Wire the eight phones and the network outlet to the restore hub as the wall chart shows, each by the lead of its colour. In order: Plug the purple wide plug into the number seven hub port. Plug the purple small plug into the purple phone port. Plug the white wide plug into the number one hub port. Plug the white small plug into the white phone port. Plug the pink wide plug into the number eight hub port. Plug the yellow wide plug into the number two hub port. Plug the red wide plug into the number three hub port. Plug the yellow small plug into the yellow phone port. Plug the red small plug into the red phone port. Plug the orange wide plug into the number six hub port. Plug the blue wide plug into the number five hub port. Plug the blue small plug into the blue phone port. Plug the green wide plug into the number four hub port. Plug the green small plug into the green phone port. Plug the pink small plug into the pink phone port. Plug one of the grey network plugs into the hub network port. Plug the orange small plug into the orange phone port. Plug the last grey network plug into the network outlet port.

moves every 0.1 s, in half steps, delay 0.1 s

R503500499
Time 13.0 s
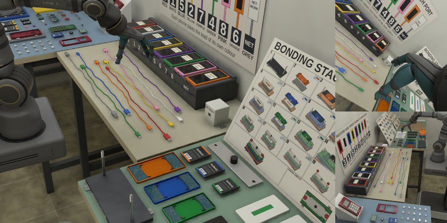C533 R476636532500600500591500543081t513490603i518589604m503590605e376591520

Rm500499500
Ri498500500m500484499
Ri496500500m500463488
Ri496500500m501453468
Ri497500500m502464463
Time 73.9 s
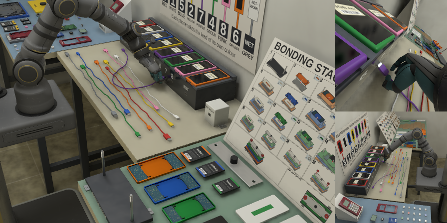C533 R492698610520597514551501414007t515525590i515554592m506536562e414611585

R499502502503504495500
R499502502504506493500
R499502502507506492500
R499502502507506492500
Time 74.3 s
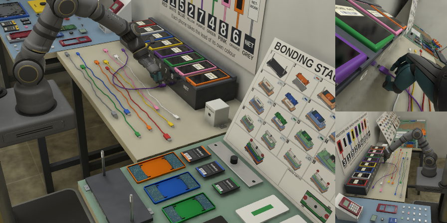C533 R492699611524596515549502413008t514525590i515554592m506536562e414611585

R499502502505506491500
R499502502504506493500
R499502502504504493500
R500502500504504493500
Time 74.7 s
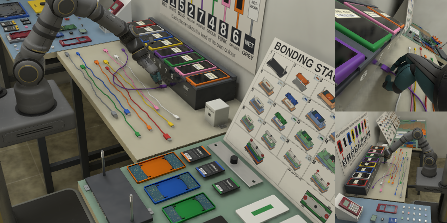C533 R492699611529594517546502411008t514525590i515554592m506536562e413611585

R500502500504504493500
R501502498502506492500
R501502498503506495500
R501502498503504495500
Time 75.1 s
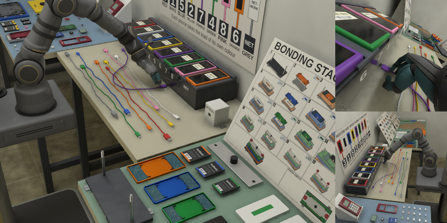C533 R492699611533593518544502410008t514525590i515554592m506536562e413610586

R500500500503504495500
hold
R500500500
hold
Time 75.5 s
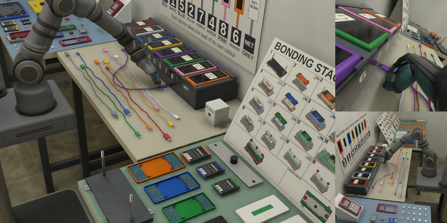C533 R492699611536591519542502409008t514525590i515554592m506536562e413610586

hold
hold
R505500491497498510500
R507502483496496520500
R511504476492496530500e523510483
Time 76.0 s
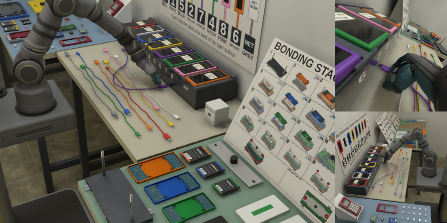C533 R492700611534592518543502410008t514525590i515554592m506536562e413610586

R512508475492496530500e528514483
R509514480494496524500
R507520488495498513500
R503520495
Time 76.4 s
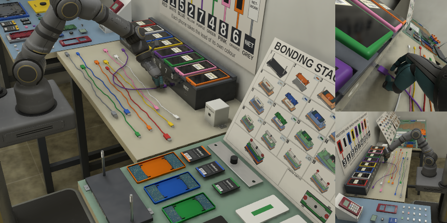C533 R493701607518597515544505410008t514525590i515554592m506536562e417612584

R501516498499500502500
R500510500
R500506500
hold
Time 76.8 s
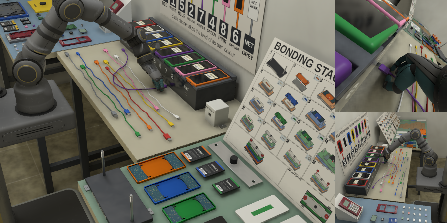C533 R493704606517598514544505410008t514525590i515554591m506536562e419614584

R500504500
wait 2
R500502500t500505500i500496501
R500500500
hold
Ri500495500
